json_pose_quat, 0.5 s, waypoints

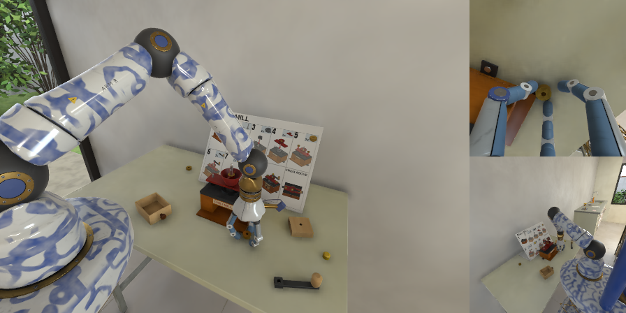R 430 -243 17, -1 0 -100, -100 -1 1, 37, tips 0 -27 147, 23 13 147, -23 13 147. Base. Camera 7 -428 530, 77 43 -47, 50 -86 3
{"arm": {"position": [0.430, -0.243, 0.017], "rotation": [0.004, 0.711, -0.703, -0.002], "gripper": 0.037, "thumb": [0.000, -0.027, 0.147], "index": [0.023, 0.013, 0.147], "middle": [-0.023, 0.013, 0.147]}, "base": [0.000, 0.000, 0.000]}

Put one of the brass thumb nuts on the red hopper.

{"arm": {"position": [0.429, -0.243, 0.017], "rotation": [0.005, 0.711, -0.703, -0.002], "gripper": 0.035, "thumb": [0.000, -0.025, 0.147], "index": [0.022, 0.012, 0.146], "middle": [-0.022, 0.013, 0.146]}}
